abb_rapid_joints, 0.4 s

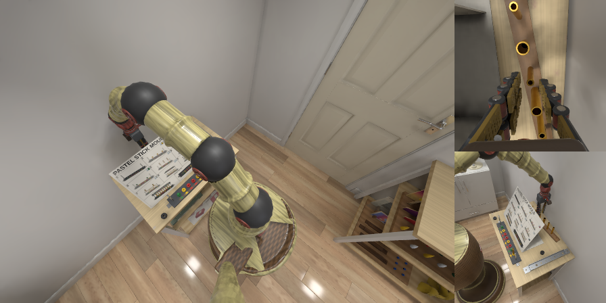R joints -7 40 22 70 0 48 -84, 729 81 923, 0 0 -100, 100 1 0, 28. Torso joints 280. Base. Camera 25 142 1755, 33 -38 -86, -75 -67 1
MoveAbsJ [-6.5,40.4,21.5,70.0,-0.1,47.9,-83.7], vmax, fine, tool0;
g_MoveTo 27.7;
Set_torso [279.9];
Set_base [0.0,0.0,0.0];

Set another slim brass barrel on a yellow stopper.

MoveAbsJ [-6.7,43.5,22.7,68.9,-0.1,44.7,-83.7], vmax, fine, tool0;
